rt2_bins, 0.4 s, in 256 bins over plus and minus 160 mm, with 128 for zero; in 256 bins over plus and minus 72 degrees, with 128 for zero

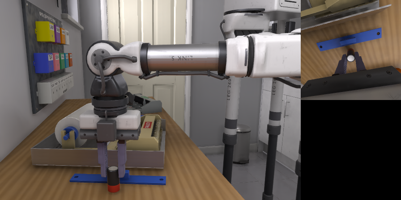R 715 114 46, -1 -1 -100, -85 53 0, 24. Base. Camera 861 565 278, -45 -87 -19, -89 46 -1

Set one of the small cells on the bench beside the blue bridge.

0 128 128 128 128 128 128 164 128 128 128
